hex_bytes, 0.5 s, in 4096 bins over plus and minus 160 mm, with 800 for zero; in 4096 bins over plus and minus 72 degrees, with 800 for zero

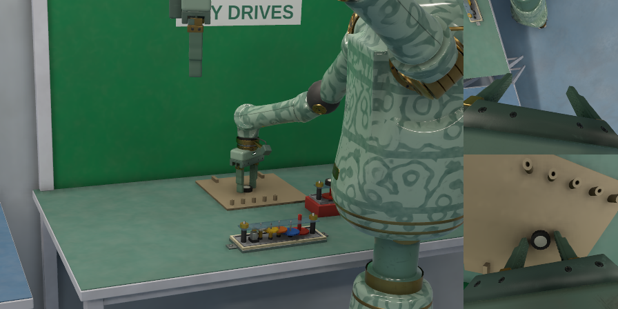R 66 727 2214, 1 100 0, -62 0 -79, 52. L -55 213 1311, 0 100 0, 4 0 -100, 110. Base. Camera 1550, 1 27 96, 100 -3 0

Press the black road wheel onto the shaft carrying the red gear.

8068037DA800800800FFF800800800800800800000800800800
